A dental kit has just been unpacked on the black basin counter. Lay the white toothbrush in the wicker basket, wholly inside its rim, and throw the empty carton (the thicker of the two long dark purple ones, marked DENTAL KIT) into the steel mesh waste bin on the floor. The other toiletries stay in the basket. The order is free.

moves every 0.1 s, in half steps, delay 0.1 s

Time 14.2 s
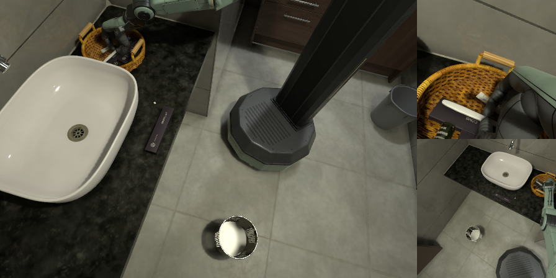C564 R422677432484597482417497555000t523541629i525566631m508554577r486551569e539594430

Rt500501500i500499500m500500499r500501499
Rt500499500i500501500
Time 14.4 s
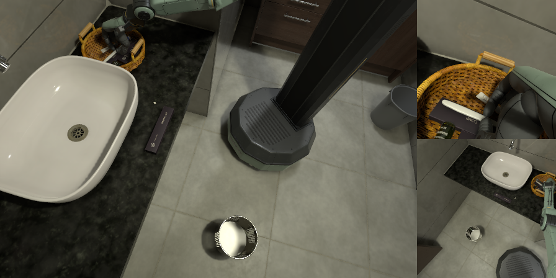C564 R422677431484597482417497555000t523541629i525566631m508553579r486550570e540594430

Ri500501500
Rt500498500i500502500
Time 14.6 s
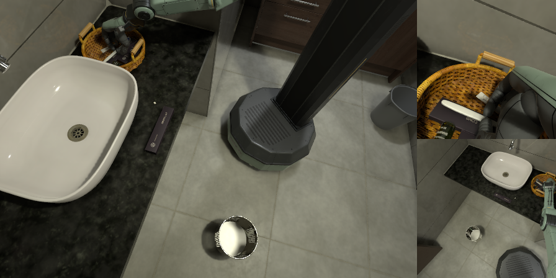C564 R422677431484597482417497555000t523541629i525566631m508554577r486552569e540594429

Rt500496500i499507500m500499505r500498504
Rt500496500i499507499m500499508r500497507
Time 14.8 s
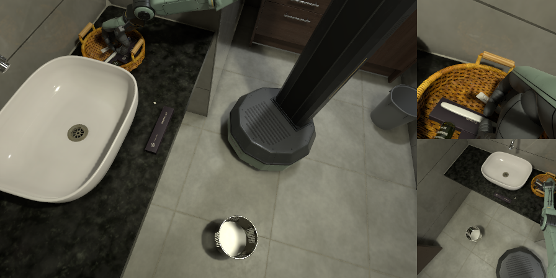C564 R422677431484597482417497555003t523539629i525569631m508553578r486551569e540594430

Rt500498500m500499509r501497508
Rt500501500m500500507r501499506
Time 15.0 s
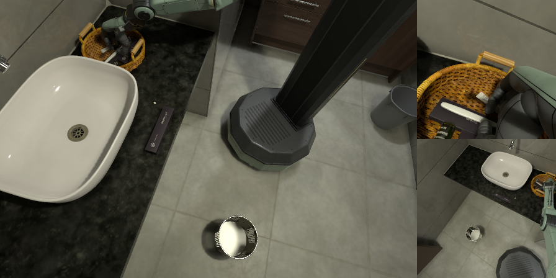C564 R422677431484597482417497555006t523537629i524573631m508552583r486549574e540594430

Rr500500504
R500494500m500500503
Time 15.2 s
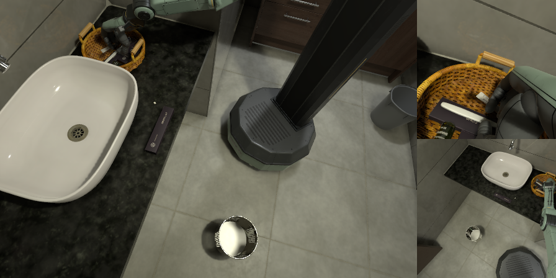C564 R422677431484597482417497555006t522538629i524574630m508552587r487548578e540594430

R500476500499500502500
R502460501494500505500r500500501
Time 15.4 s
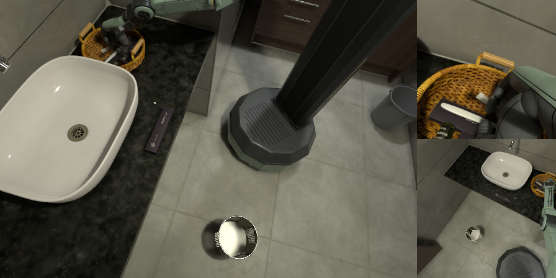C564 R422676431483597481417496555006t522538629i524574630m508552589r486548579e540594430

R504450505486500509500
R504444505480500513500
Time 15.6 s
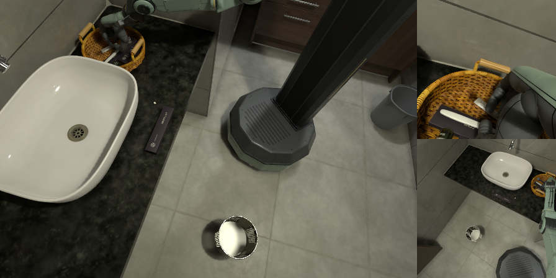C564 R422671431481596478417496556006t522538629i524574630m508552589r486548579e543598430

R502448504480498513500
R502458501483498510500
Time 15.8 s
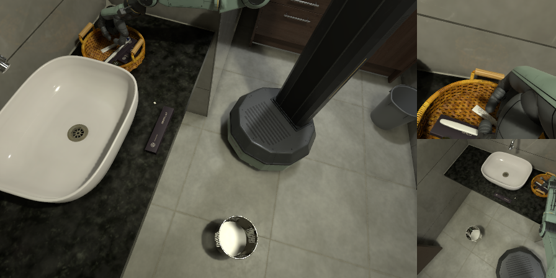C564 R422664432476593471417496556005t522538629i524574630m508552589r486548580e548603432

R502474501491500506500
R500492500496500502500
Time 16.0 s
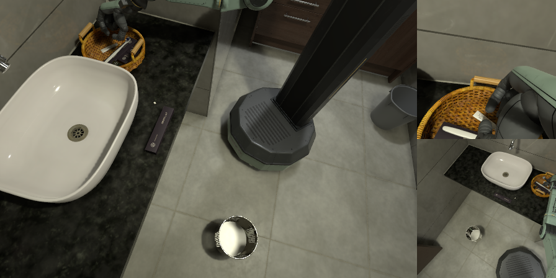C564 R422660432473590466417496556005t522538629i524574630m508552589r486548580e550605433

hold
hold
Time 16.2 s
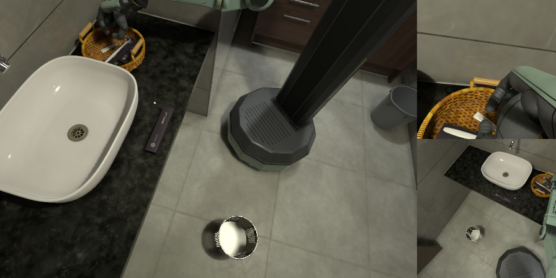C564 R422659432473590465417496556005t522538629i524574630m508552589r486548580e551606434

hold
Rt500498503i499503504
Rt500487514i497517516
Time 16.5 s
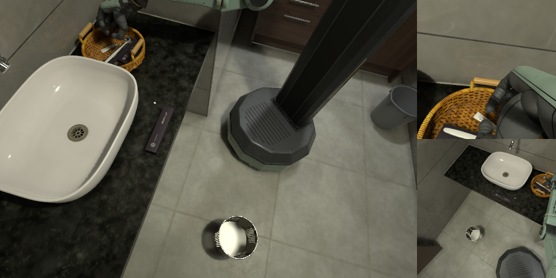C564 R422660432473590465417496556006t522538629i524574630m508552589r486548580e551606434

Rt501467520i496536519
Rt501460516i497543512
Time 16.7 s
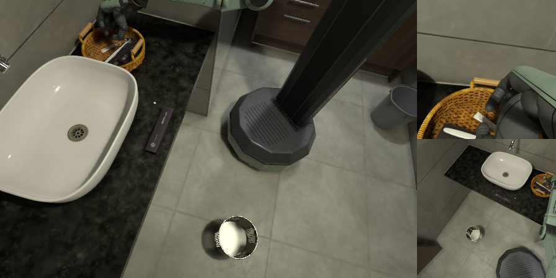C564 R422660432473590465417496556018t523531638i522585642m508552589r486548580e551606434

Rt499467507i499533502
Rt497479499
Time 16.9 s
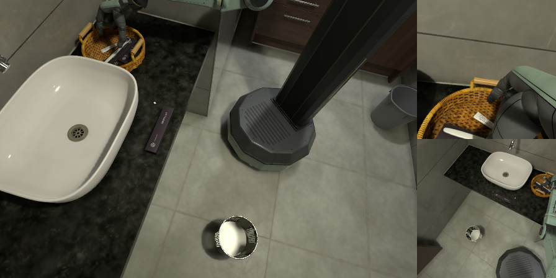C564 R422660432473590465417496556062t523503649i519615650m508552589r486548580e551606434

hold
Rt498494498
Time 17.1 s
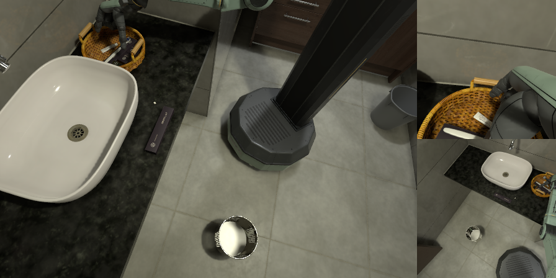C564 R422660432473590465417496556080t521490648i520625648m508552589r486548580e551606434

Rt499501500i500494501
R505482494t499508501i500491502
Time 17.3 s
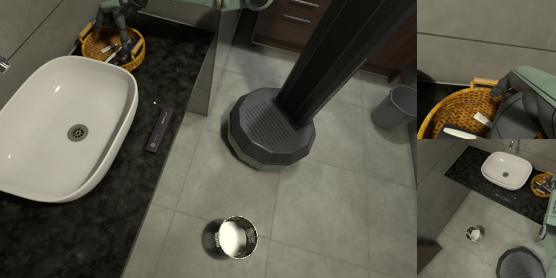C564 R422660432473590465417496556081t520488648i520625648m508552589r486548580e551606434

R512458487499498502500t500512501i500489501
R525442473496496502500t500512500i500490500
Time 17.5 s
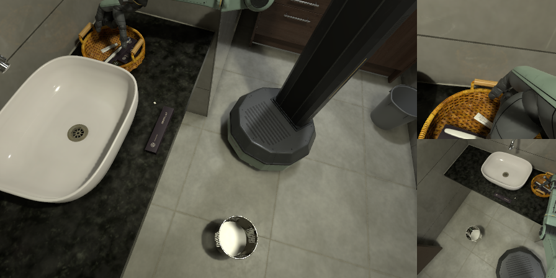C564 R422657431473590465417496555073t520493648i520618650m508552589r486548580e551606433

R539434461493494502500t500511500i500489500
R551448451489492504500t500511500i500490500
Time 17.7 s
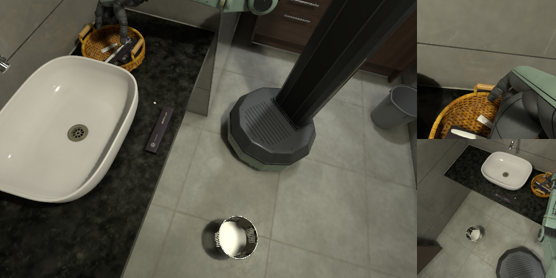C564 R426650427472589463416496554061t520501649i520611650m508552589r486548580e554609433

R566480442485492506500t500511500i500489500
R574512438485492506500t500511500i500489500
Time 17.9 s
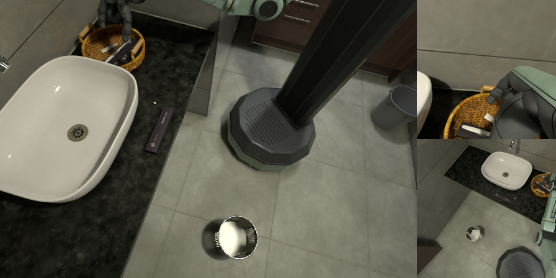C564 R432645422471586459415496552052t520508649i520604650m508552589r486548580e559612432

R575534439487490508500t499500500i500499500
R572546439486490509500t500504500i500496500m500500499r500500499
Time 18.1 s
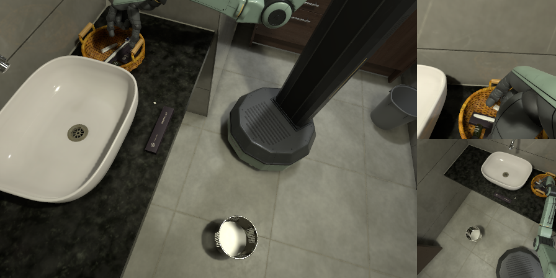C564 R440646414470583454413496550042t520514649i520598650m508552589r486548580e567618430

R572552439484492508500t499500500i500498500m500501500r501500500
R571550438485492506500t500504500i500495500r500500501
